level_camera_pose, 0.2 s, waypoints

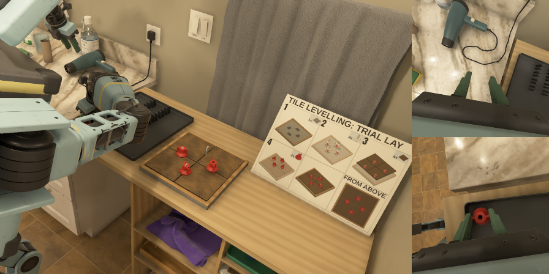R -369 723 1033, -38 90 20, 48 1 87, 38. L -474 535 1259, 19 90 38, 90 0 -44, 40. Base. Camera 752, 8 59 81, 99 -13 0
R408681508462590520548501587038 L381634565519590538590500456040 B500500500

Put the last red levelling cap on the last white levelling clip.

R410677507463590521551501586028
